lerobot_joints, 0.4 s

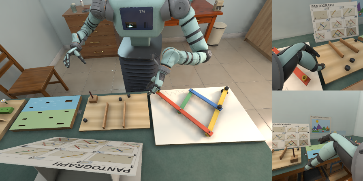R joints -33 42 19 144 40 -29 74, 358 -327 958, 61 55 -57, 79 -50 37, 81, tips 13 -10 103, 18 89 104, 3 90 105. L joints 25 39 -29 128 46 -80 105, 465 102 893, 15 -62 -77, -97 -23 0, 16, tips 13 -19 104, 13 -59 105, 5 -36 62. Torso joints 232. Base. Camera 887 139 1380, -64 -15 -75, -16 99 -7
{"right_j1.pos": -33.1, "right_j2.pos": 42.3, "right_j3.pos": 19.4, "right_j4.pos": 143.7, "right_j5.pos": 39.7, "right_j6.pos": -29.0, "right_j7.pos": 74.0, "right_grip.pos": 100, "right_thumb_x.pos": 12.6, "right_thumb_y.pos": -10.3, "right_thumb_z.pos": 103.3, "right_index_x.pos": 17.8, "right_index_y.pos": 89.0, "right_index_z.pos": 104.3, "right_middle_x.pos": 3.4, "right_middle_y.pos": 89.6, "right_middle_z.pos": 105.3, "left_j1.pos": 24.9, "left_j2.pos": 39.3, "left_j3.pos": -28.5, "left_j4.pos": 127.7, "left_j5.pos": 46.0, "left_j6.pos": -80.1, "left_j7.pos": 105.5, "left_grip.pos": 20, "left_thumb_x.pos": 12.6, "left_thumb_y.pos": -19.1, "left_thumb_z.pos": 104.2, "left_index_x.pos": 12.9, "left_index_y.pos": -59.3, "left_index_z.pos": 105.5, "left_middle_x.pos": 5.1, "left_middle_y.pos": -36.3, "left_middle_z.pos": 62.4, "t1.pos": 231.6, "forward.pos": 0.0, "left.pos": 0.0, "turn_left.pos": 0.0}

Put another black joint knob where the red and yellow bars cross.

{"right_j1.pos": -33.1, "right_j2.pos": 42.3, "right_j3.pos": 19.4, "right_j4.pos": 143.7, "right_j5.pos": 39.7, "right_j6.pos": -28.9, "right_j7.pos": 74.0, "right_grip.pos": 100, "right_thumb_x.pos": 12.6, "right_thumb_y.pos": -10.3, "right_thumb_z.pos": 103.3, "right_index_x.pos": 17.8, "right_index_y.pos": 89.0, "right_index_z.pos": 104.3, "right_middle_x.pos": 3.4, "right_middle_y.pos": 89.6, "right_middle_z.pos": 105.3, "left_j1.pos": 32.5, "left_j2.pos": 31.5, "left_j3.pos": -37.8, "left_j4.pos": 119.7, "left_j5.pos": 46.1, "left_j6.pos": -74.4, "left_j7.pos": 96.8, "left_grip.pos": 20, "left_thumb_x.pos": 12.4, "left_thumb_y.pos": -19.3, "left_thumb_z.pos": 104.2, "left_index_x.pos": 12.6, "left_index_y.pos": -59.3, "left_index_z.pos": 104.8, "left_middle_x.pos": 5.1, "left_middle_y.pos": -36.4, "left_middle_z.pos": 62.6, "t1.pos": 231.9, "forward.pos": 0.0, "left.pos": 0.0, "turn_left.pos": 0.0}
